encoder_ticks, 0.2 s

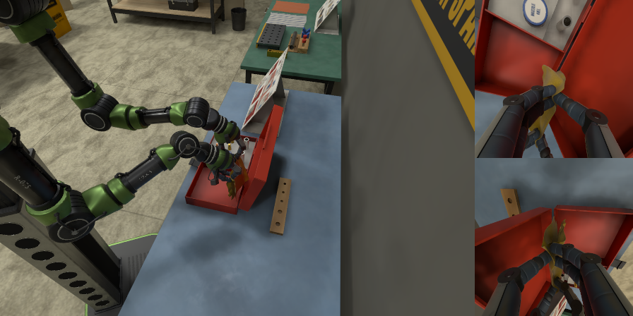R joints -20 -4 108 -32 -58 -124, 547 -100 193, 32 12 -94, -87 43 -24, 0, tips 0 -9 145, 12 3 146, -12 3 147. L joints -26 9 94 -11 -51 -161, 591 -15 192, 20 -13 -97, 96 -18 22, 0, tips 0 7 145, 12 -5 145, -12 -5 148. Torso joints 835. Base. Camera 393 -686 947, 20 65 -74, 95 -30 0
1815,2006,3273,1681,1391,636,0,0,-9,145,12,3,146,-12,3,147,1752,2155,3113,1928,1469,220,0,0,7,145,12,-5,145,-12,-5,148,835,0,0,2048

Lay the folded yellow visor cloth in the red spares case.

1781,2020,3234,1604,1430,709,0,0,6,138,12,-7,141,-12,-10,140,1783,2140,3110,1932,1537,218,0,0,-8,137,12,3,142,-12,11,140,835,0,0,2048
